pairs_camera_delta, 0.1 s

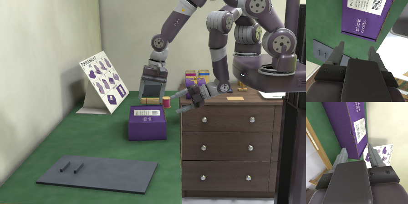R 102 10 1533, -92 39 8, -40 -88 -27, 60. L -10 -17 1366, -17 94 28, 98 16 9, 70. Base. Camera 561, -2 -96 -29

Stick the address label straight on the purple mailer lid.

R: position x=+0 y=-1 z=+1 rotation rx=+0.2 ry=+0.1 rz=+0.2 | L: position x=-1 y=+0 z=-2 rotation rx=-0.3 ry=-0.1 rz=+0.0 | base forward=+0 left=+0 turn_left=+0.0
